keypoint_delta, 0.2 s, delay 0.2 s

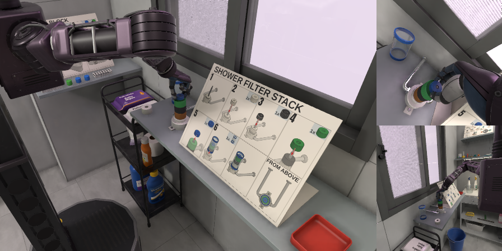R -33 453 828, -1 100 -1, 84 1 55, 22, tips 12 22 105, 20 57 105, 4 56 106, -8 34 49, -18 34 44. Base. Camera 587, 0 58 81, 100 1 0

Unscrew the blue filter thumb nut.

R499499499528501498473501504t501519495i499491498m500490496r500500500l500501499 B500500500
